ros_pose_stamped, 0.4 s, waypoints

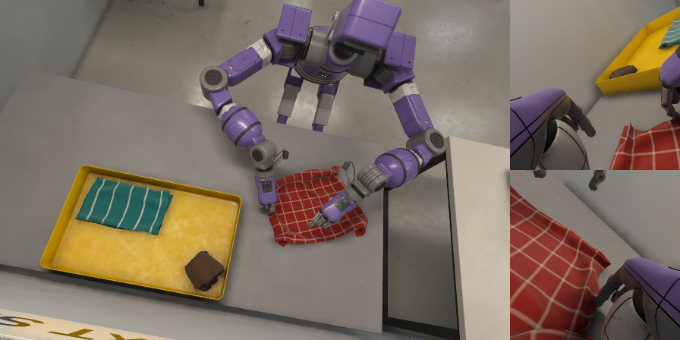R 622 -131 818, 9 3 -100, 92 37 9, 39, tips 16 10 124, 15 85 126, 6 44 71, -10 40 66. L 668 36 918, 24 -18 -95, -76 58 -30, 40, tips 15 -9 124, 15 -84 126, 6 -44 74, -10 -40 66. Base. Camera 939 -240 1882, -38 4 -93, -20 97 12
right_pose: {position: {x: 0.6219, y: -0.1308, z: 0.8185}, orientation: {x: 0.560, y: 0.827, z: 0.038, w: 0.026}}
right_gripper: {position: 0.0390}
right_thumb: {thumb_x: 0.0155, thumb_y: 0.0102, thumb_z: 0.1240}
right_index: {index_x: 0.0153, index_y: 0.0847, index_z: 0.1255}
right_middle: {middle_x: 0.0062, middle_y: 0.0437, middle_z: 0.0709}
right_ring: {ring_x: -0.0099, ring_y: 0.0403, ring_z: 0.0658}
left_pose: {position: {x: 0.6679, y: 0.0364, z: 0.9179}, orientation: {x: -0.437, y: 0.887, z: -0.133, w: 0.069}}
left_gripper: {position: 0.0397}
left_thumb: {thumb_x: 0.0153, thumb_y: -0.0093, thumb_z: 0.1242}
left_index: {index_x: 0.0148, index_y: -0.0841, index_z: 0.1256}
left_middle: {middle_x: 0.0062, middle_y: -0.0440, middle_z: 0.0741}
left_ring: {ring_x: -0.0099, ring_y: -0.0403, ring_z: 0.0657}
base: {forward: 0.0000, left: 0.0000, turn_left: 0.000}

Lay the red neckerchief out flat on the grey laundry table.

right_pose: {position: {x: 0.6143, y: -0.1351, z: 0.8127}, orientation: {x: 0.560, y: 0.827, z: 0.038, w: 0.026}}
right_gripper: {position: 0.0527}
right_thumb: {thumb_x: 0.0154, thumb_y: -0.0022, thumb_z: 0.1222}
right_index: {index_x: 0.0150, index_y: 0.0848, index_z: 0.1252}
right_middle: {middle_x: 0.0063, middle_y: 0.0440, middle_z: 0.0745}
right_ring: {ring_x: -0.0099, ring_y: 0.0404, ring_z: 0.0665}
left_pose: {position: {x: 0.6150, y: 0.0680, z: 0.9288}, orientation: {x: -0.467, y: 0.879, z: -0.089, w: 0.048}}
left_gripper: {position: 0.0398}
left_thumb: {thumb_x: 0.0153, thumb_y: -0.0094, thumb_z: 0.1242}
left_middle: {middle_x: 0.0062, middle_y: -0.0440, middle_z: 0.0742}
left_ring: {ring_x: -0.0099, ring_y: -0.0407, ring_z: 0.0650}
base: {forward: 0.0000, left: -0.0002, turn_left: 0.000}
